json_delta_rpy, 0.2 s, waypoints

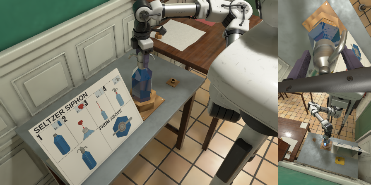R 640 6 1039, 0 0 -100, -95 31 0, 63. Base. Camera 72 531 1632, 52 -46 -72, -67 -74 -1

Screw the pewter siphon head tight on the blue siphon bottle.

{"arm": {"position": {"x": 0.7, "y": 0.8, "z": 31.3}, "rotation": {"roll": -0.4, "pitch": 0.3, "yaw": 0.7}}, "base": {"forward": 0.0, "left": -0.2, "turn_left": 0.0}}
